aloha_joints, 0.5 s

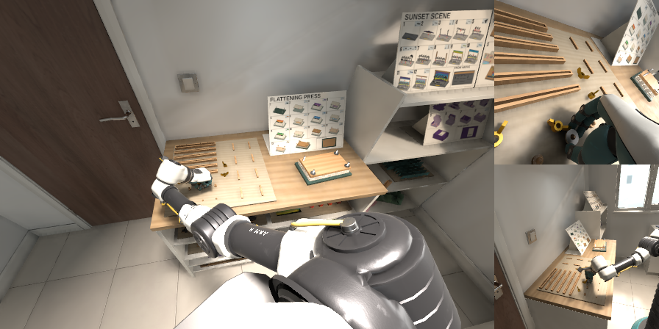R joints 42 -10 35 -45 -82 99, 579 -234 24, 0 0 -100, 9 -100 0, 14, tips 14 31 124, 24 61 125, 6 59 125, -10 40 61, -21 40 55. Torso joints 424. Base. Head -40 46. Camera 56 -54 707, 53 -44 -72, -64 -77 0
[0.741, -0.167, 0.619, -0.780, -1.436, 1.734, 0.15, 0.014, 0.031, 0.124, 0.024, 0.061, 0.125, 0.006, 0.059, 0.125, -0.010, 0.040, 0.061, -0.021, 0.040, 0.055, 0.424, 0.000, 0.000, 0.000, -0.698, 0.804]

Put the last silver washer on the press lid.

[0.718, -0.165, 0.705, -0.779, -1.475, 1.689, 0.00, 0.017, 0.043, 0.121, 0.022, 0.053, 0.123, 0.006, 0.055, 0.123, -0.010, 0.041, 0.058, -0.021, 0.041, 0.052, 0.424, 0.000, 0.000, 0.000, -0.698, 0.804]
